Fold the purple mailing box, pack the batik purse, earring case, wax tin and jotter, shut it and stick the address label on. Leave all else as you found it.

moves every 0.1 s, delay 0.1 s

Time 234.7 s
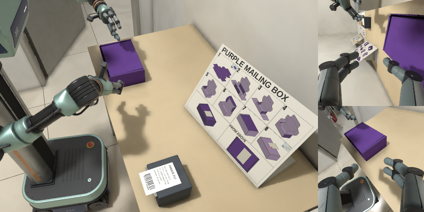C549 R455666422511560579594518473055t500464645i512536646m488535646e378658349 L456659493552531420491594531053t500535646i512466646m488466647e347634552

hold
hold
hold
hold
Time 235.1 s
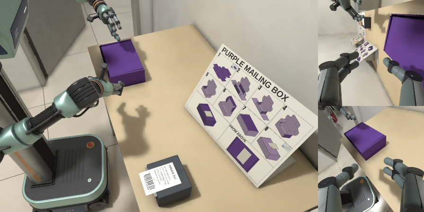C549 R455666422511560579595518473055t500464645i512536646m488535646e378658349 L456659492552531420491595531053t500535646i512466646m488466647e347634552

R501504488500487494500t500505500i500495500m500495500
R502508476500475488500
R505511465502471485500t500505500i500495500m500495500
R507511460505473484500t500504500i500495500m500496500
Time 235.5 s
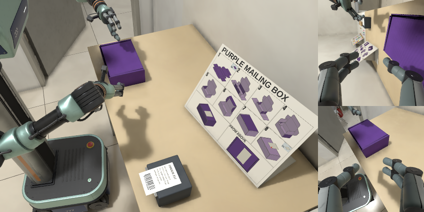C549 R455668416500559580600508495047t500468645i512532646m488531646e386653337 L456659492552531420491595531053t500535646i512466646m488466647e347634552

R509511456507477483500t500507499i500495499m500495499
R510510452509480481500t500502500i500498500m500498500
R513511446510484478500t500508498i500494499m500493499
R515511444511488477500t500498501i500500501m500500501
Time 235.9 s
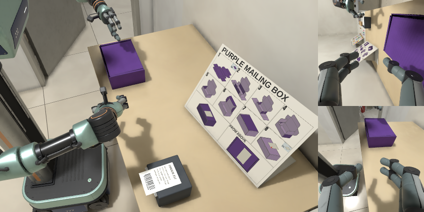C549 R460673394488551585594478527036t500474645i512527646m488526646e391641320 L456659492552531420491594531053t500535646i512466646m488466647e347634552

R518511439510491474500
R521511435509494471500
R522511431507497468500i500501500
R523511427506500466500
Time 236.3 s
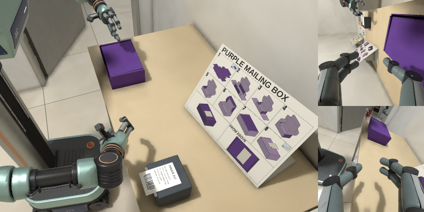C549 R468677371496543590578445530039t500471646i512527647m488527647e394630311 L456659492552532420491594532053t500535646i512466646m488466647e347634552

R523510423502503464500
R523510421499505462500
R519509427496506465500
R515508437494507469500
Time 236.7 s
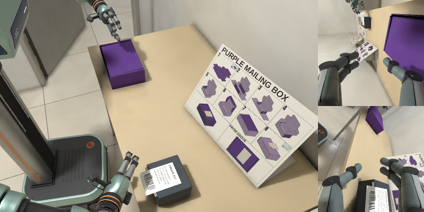C549 R478682339522537590542413526039t500471646i512528647m488527647e398627310 L456659492552532420491594532053t500535646i512466646m488466647e347634552

R512507445493506473500
R507505464495504482500
R503502487497502492500
hold
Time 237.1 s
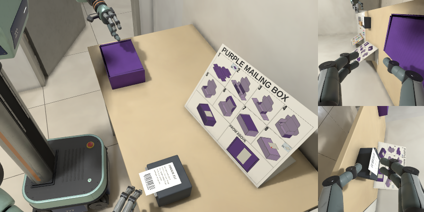C549 R483684319540534585515406531039t500471646i512528647m488527647e402628311 L456659492552532420491594532053t500535646i512466646m488466647e347634552

hold
R498499502
hold
R502503507500499500500t500502500i500499500m500498500
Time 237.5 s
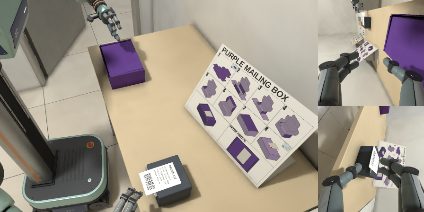C549 R483684320540534585514406531039t500471646i512528647m488527647e402628311 L456659492552532420491594532053t500535646i512466646m488466647e347634552

R509510521t500505499i500496499m500496499
R513512529501499500500t500502500i500498500m500499500
R510507525t500504499i500497499m500497499
R507502518t500502500i500498500m500498500
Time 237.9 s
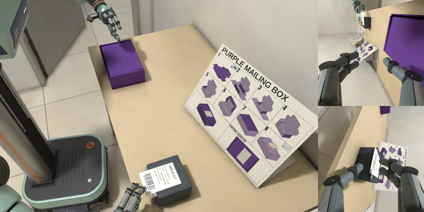C549 R487688328539534586514406531034t500474645i512525646m488525647e404632315 L456659492552532420491594532053t500535646i512466646m488466647e347634552

R505500515
R505500513t500506498i500496499m500495499
Rt500501500i500500501m500499500
Rt500504500i500497500m500497500
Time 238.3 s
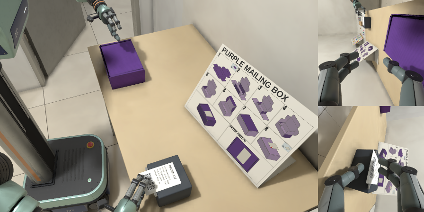C549 R489689333539534586514406531026t500479644i512522646m488521646e403634316 L456659492552532420491594532053t500535646i512466646m488466647e347634552

Rt500497502i500500501m500502501
Rt500503501i500496501m500496501
Rt500504500i500496500m500496500
Rt500506500i500494500m500495500
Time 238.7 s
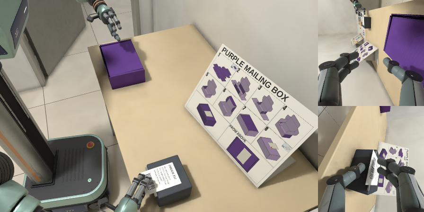C549 R489689333539534586514406531022t500481646i512520647m488519647e403634316 L456659492552532420491594532053t500535646i512466646m488466647e347634552

Rt500505500i500494500m500494500
Rt500505500i500495500m500495500
Rt500505500i500494500m500495500
Rt500505500i500494500m500494500
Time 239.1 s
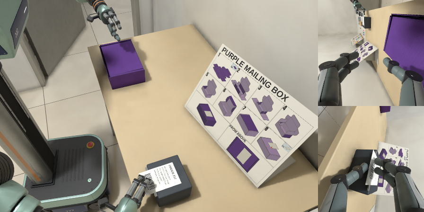C549 R489689333539534586514406531009t500487646i512513647m488513647e403634316 L456659492552532420491594532053t500535646i512466646m488466647e347634552

Rt500505500i500494500m500495500
Rt500505500i500494500m500494500
Rt500503500i500497500m500497500
Rt500504498i500496498m500496498
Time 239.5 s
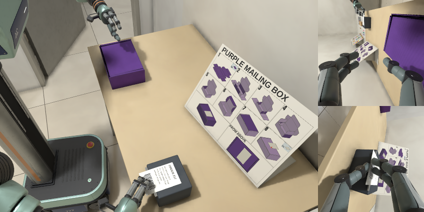C549 R489688333539534586514406531000t500491646i512508648m488508648e403634316 L456659492552532420491594532053t500535646i512466646m488466647e347634552

Rt500508496i500494497m500494497
R499499501t500511495i500492496m500492496
Rt500510495
Rt500510495i500491496m500491496
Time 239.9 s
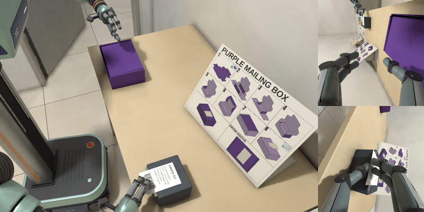C549 R489688333539534586514406531000t500492645i512508647m488507646e403634316 L456659492552532420491594532053t500535646i512466646m488466647e347634552

hold
Rm500492497
hold
hold
R498495499
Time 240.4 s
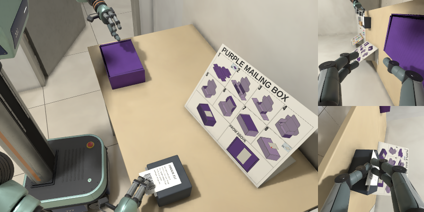C549 R489688334539534586514406531000t500493645i512507646m488507646e403634316 L456659492552532420491594532053t500535646i512466646m488466647e347634552

R497490497
R496480493
R494470489499500500500
R493459487
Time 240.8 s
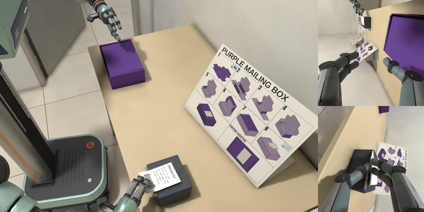C549 R488681331539534586514406531000t500494644i512507646m488506646e400628311 L456659492552531420491594532053t500535646i512466646m488466647e347634552

R493456488
R496471493
hold
hold
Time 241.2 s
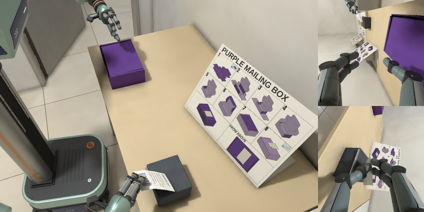C549 R487670328539535585514406532000t500494644i512507646m488506646e397616304 L455659492552532420491594532053t500535646i512466646m488466647e347634552

R499499500
hold
hold
hold
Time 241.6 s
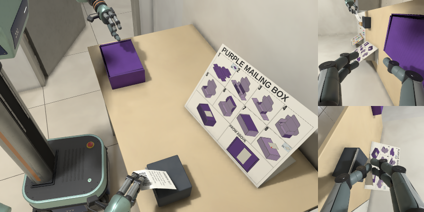C549 R487670328539534586514406531000t500494644i512507646m488506646e397616304 L456659492552532420491594532053t500535646i512466646m488466647e347634552

hold
R499498501
R499498502
hold
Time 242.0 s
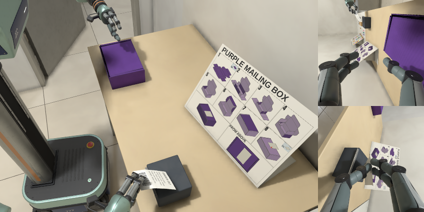C549 R487670328539534586514406531000t500494644i512507646m488506646e397616303 L456659492552532420491594532053t500535646i512466646m488466647e347634552

hold
hold
R494497523500498507500
R490496547500497515500
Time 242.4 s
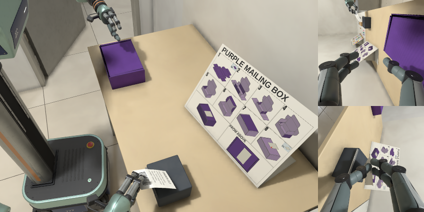C549 R487670329539535586515406531000t500494644i512507646m488506646e396615303 L456659492552532420491594532053t500535646i512466646m488466647e347634552

R487496560499498516500
R486496561499500513500
R486496560500502508500
R486497560501504505500
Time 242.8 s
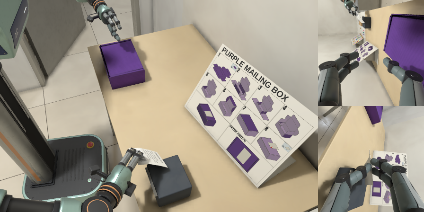C549 R482669352529542586533411532000t500494644i512507646m488506646e395605299 L456659492552531420491594532053t500535646i512466646m488466647e347634552

R485497559501508502500
R485498558502510500500
R487499548502510498500
R491497537503509496500
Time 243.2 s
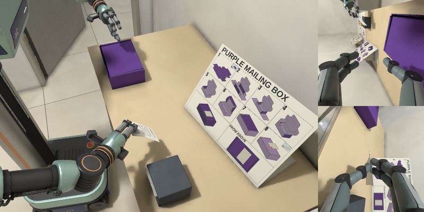C549 R476668379539540583538411525000t500494644i512507646m488506646e391606299 L456659492552532420491594532053t500535646i512466646m488466647e347634552

R491498530502508497500
R492499529502509497500
R493498528503509496500
R493498527503510496500
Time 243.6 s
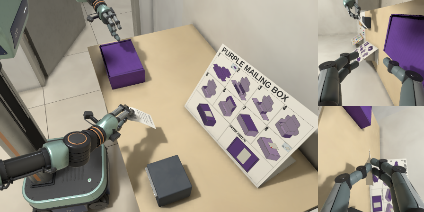C549 R474668389550536579537409518000t500494644i512507646m488506646e380620305 L456659492552532420491594532053t500535646i512466646m488466647e347634552

R492498526503510496500
R492498526503510496500
R493499525503510496500
R493500525503510496500t500508497m500492496
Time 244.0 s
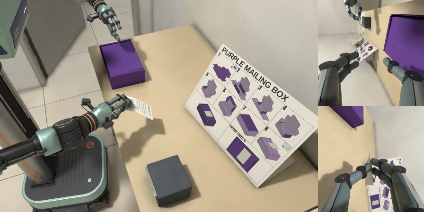C549 R471667401564528571533406507000t500494644i512507646m488506646e364639323 L456659492552532420491594532053t500535646i512466646m488466647e347634552

R493500524503510495500
R493499524503511495500
R493500525503512496500
R494500520503509497500
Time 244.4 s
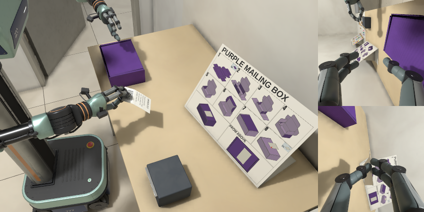C549 R470667410575521563528404500000t500494645i512507646m488506646e348650356 L456659492552532420491594532053t500535646i512466646m488466647e347634552

R497499510
hold
hold
R500500498500500500500
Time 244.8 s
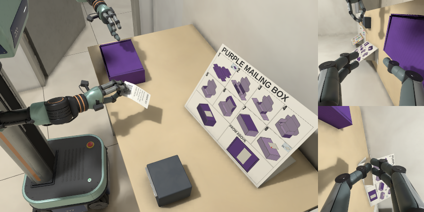C549 R469667414579519559526403496000t500494645i512507646m488506646e345651364 L455659493552531420491595531053t500535646i512466646m488466647e347634552

hold
R499499500 B499502504
B498506515
B495513531
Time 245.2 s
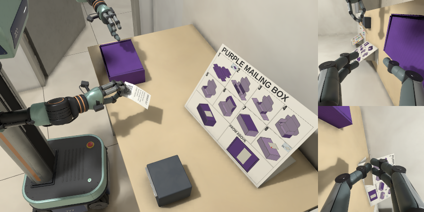C549 R469667415578519559526403497000t500494645i512507646m488506646e345651365 L455659493552532421491594532053t500535646i512466646m488466647e345634552

B492519547
B489525560
B487528568
B486531573
